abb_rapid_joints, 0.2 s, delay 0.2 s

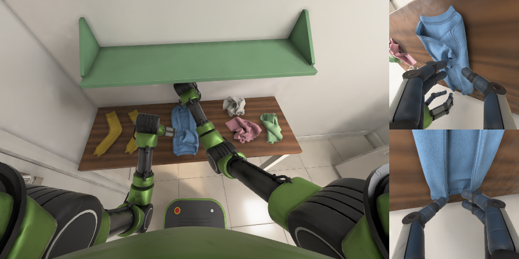R joints -27 36 75 -31 -97 -77, 684 48 872, 28 30 -91, -27 94 22, 27, tips 0 -22 145, 12 21 147, -12 21 146. L joints -9 -2 131 -16 -108 -90, 475 127 887, 29 -47 -83, 23 88 -42, 26, tips 0 22 145, 12 -21 147, -12 -21 147. Torso joints 551. Base. Camera 102 1 1541, 52 0 -85, 0 -100 0
T_ROB_R: MoveAbsJ [-27.3,35.6,74.7,-31.2,-97.0,-76.8], vmax, fine, tool0;
T_ROB_R: g_MoveTo 26.7;
T_ROB_R: Set_thumb [0.0,-22.5,145.4];
T_ROB_R: Set_index [11.5,21.2,146.9];
T_ROB_R: Set_middle [-11.5,21.5,146.3];
T_ROB_L: MoveAbsJ [-9.4,-1.6,130.9,-16.0,-108.5,-90.2], vmax, fine, tool0;
T_ROB_L: g_MoveTo 26.5;
T_ROB_L: Set_thumb [0.0,22.3,145.3];
T_ROB_L: Set_index [11.5,-21.3,146.8];
T_ROB_L: Set_middle [-11.5,-21.1,146.6];
Set_torso [550.5];
Set_base [0.0,0.0,0.0];

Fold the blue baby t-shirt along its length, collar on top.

T_ROB_R: MoveAbsJ [-27.8,25.4,90.5,-34.4,-93.4,-88.0], vmax, fine, tool0;
T_ROB_R: g_MoveTo 26.4;
T_ROB_R: Set_thumb [0.0,-22.2,145.4];
T_ROB_R: Set_index [11.5,21.1,147.0];
T_ROB_R: Set_middle [-11.5,21.3,146.3];
T_ROB_L: g_MoveTo 26.6;
T_ROB_L: Set_thumb [0.0,22.4,145.2];
T_ROB_L: Set_index [11.5,-21.8,146.9];
T_ROB_L: Set_middle [-11.5,-20.4,146.5];
